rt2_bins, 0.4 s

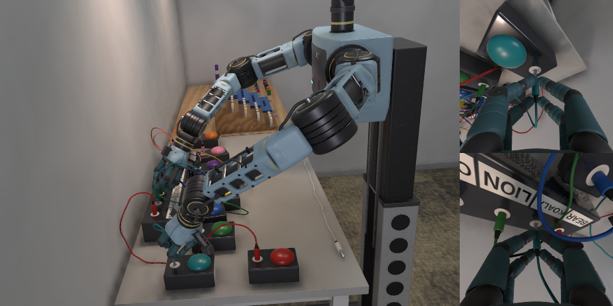R 615 19 125, 53 33 -78, -51 86 1, 0, tips 19 -7 131, 19 8 131, -19 12 132, -19 -9 132. L 538 329 105, 40 -38 -84, 70 71 1, 1, tips 19 9 131, 19 -9 131, -19 -11 131, -19 9 131. Base. Camera 355 1197 705, 3 -92 -38, -100 0 -8

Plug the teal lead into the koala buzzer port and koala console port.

0 128 128 126 128 128 128 255 128 131 128 128 125 128 128 127 127 128 127 128 127 129 126 128 128 128 255 128 123 128 128 132 129 128 125 128 128 132 128 128 128 128
